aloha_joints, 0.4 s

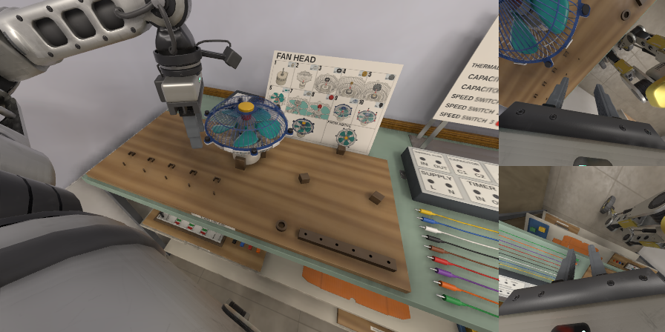R joints 84 108 -55 140 -66 107 -13, 209 -366 262, 1 -1 -100, -76 65 -1, 25. L joints 110 78 -92 126 -72 102 -1, 315 299 240, -4 -4 -100, -78 -63 6, 49. Torso joints 424. Base. Head 32 47. Camera 107 42 477, 58 36 -73, 53 -85 0
[1.924, 1.359, -1.607, 2.202, -1.264, 1.772, -0.013, 0.44, 1.472, 1.878, -0.957, 2.436, -1.153, 1.872, -0.235, 0.23, 0.424, 0.000, 0.000, 0.000, 0.561, 0.819]

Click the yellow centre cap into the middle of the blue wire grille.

done
